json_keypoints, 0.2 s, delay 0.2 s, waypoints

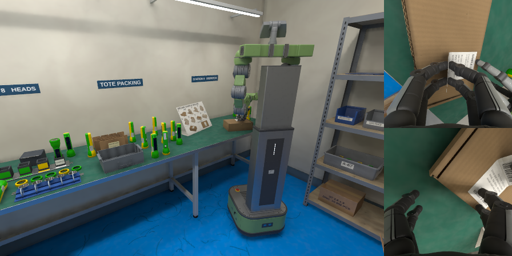R 572 -31 78, -18 21 -96, -69 67 27, 114, tips 18 -64 147, 18 66 146, -18 67 146, -18 -64 147. L 443 17 109, 38 3 -93, 93 3 38, 0, tips 19 7 145, 18 -5 145, -18 -6 144, -18 5 144. Base. Camera -1366 804 654, 94 -13 -32, -15 -99 -1
{"right": {"points": [593.3, -56.3, 193.7, 617.9, -76.5, 60.0, 525.7, 14.0, 96.8], "thumb": [18.1, -63.9, 146.7], "index": [18.4, 66.4, 145.9], "middle": [-18.4, 66.7, 146.2], "ring": [-18.4, -64.3, 147.1]}, "left": {"points": [397.7, 12.5, 219.9, 452.0, 16.8, 112.5, 433.5, 16.3, 104.9], "thumb": [18.7, 6.5, 144.5], "index": [18.4, -5.1, 144.5], "middle": [-18.4, -6.1, 143.9], "ring": [-18.4, 5.0, 144.1]}, "base": [0.0, 0.0, 0.000]}

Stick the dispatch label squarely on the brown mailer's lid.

{"right": {"points": [591.6, -55.6, 186.4, 611.9, -72.2, 54.8, 529.5, 9.2, 86.6], "thumb": [18.1, -63.5, 146.7], "index": [18.4, 63.3, 146.9], "middle": [-18.4, 63.3, 147.2], "ring": [-18.4, -64.6, 147.0]}, "left": {"points": [396.2, 12.7, 219.7, 451.8, 17.1, 113.0, 433.1, 16.5, 105.1], "thumb": [18.7, -1.9, 140.4], "index": [18.4, 8.7, 137.4], "middle": [-18.4, 8.0, 136.6], "ring": [-18.4, -10.6, 135.7]}, "base": [0.2, -0.5, 0.000]}
